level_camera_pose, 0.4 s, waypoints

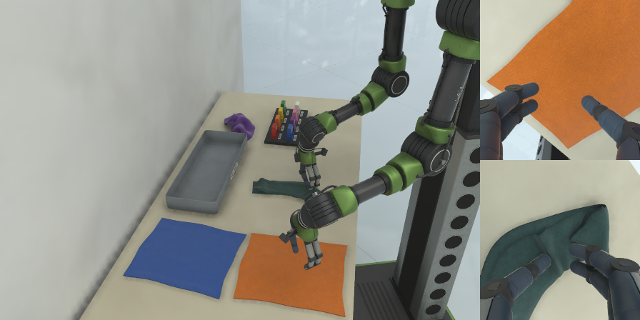R 224 1034 1371, 13 94 -30, 37 -33 -87, 22, tips 0 -20 145, 12 19 146, -12 19 146. L 144 963 937, 0 100 0, -51 0 86, 52, tips 0 35 145, 12 -34 147, -12 -34 147. Base. Camera 1080, -2 55 83, 100 4 0
R556758593513594470537467413022t500500500i500500500m500500500 L536741484500600500449500586052t500500500i500500500m500500500 B500500500

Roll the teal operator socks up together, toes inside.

R555754594500600500544500410023i500501500m500501500 Lt500501500i500499500m500501500
